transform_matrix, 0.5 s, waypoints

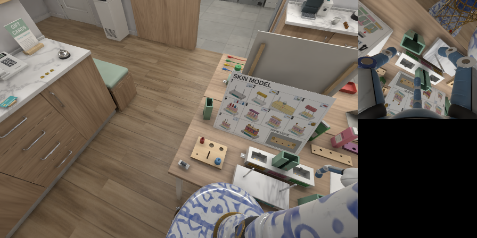R 307 -234 172, 1 -1 -100, -12 99 -1, 96, tips 0 -57 147, 49 28 147, -48 28 147. Base. Camera 6 180 732, 53 24 -81, 41 -91 0
matrix: -0.993 -0.118 0.009 0.307 -0.118 0.993 -0.010 -0.234 -0.007 -0.011 -1.000 0.172; gripper: 0.096; thumb: 0.000 -0.057 0.147; index: 0.049 0.028 0.147; middle: -0.048 0.028 0.147
base: 0.000 0.000 0.000

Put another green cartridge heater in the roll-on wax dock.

matrix: -0.991 -0.131 0.002 0.293 -0.131 0.991 -0.013 -0.249 0.000 -0.013 -1.000 0.150; gripper: 0.097
